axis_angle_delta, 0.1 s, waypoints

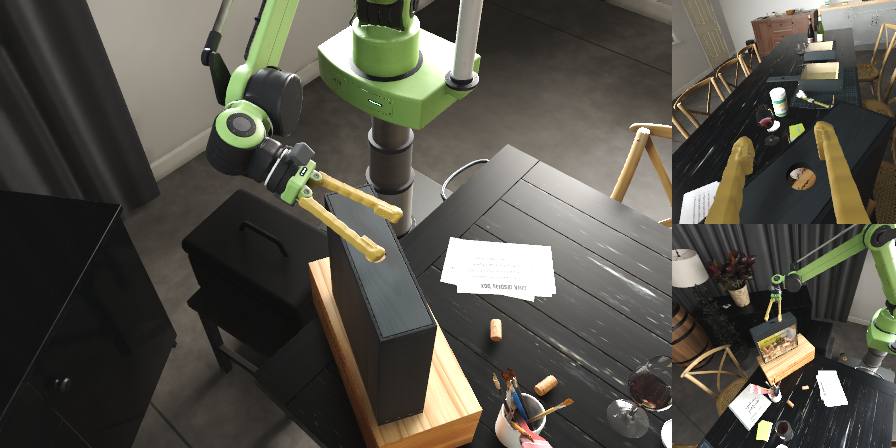R 690 543 493, -32 85 -41, 93 36 2, 64. Camera 1131 909 1186, -45 -47 -76, -69 72 -4

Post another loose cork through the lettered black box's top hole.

position: -5.3 4.4 1.2; rotation: -0.70 -0.44 0.57 11.7
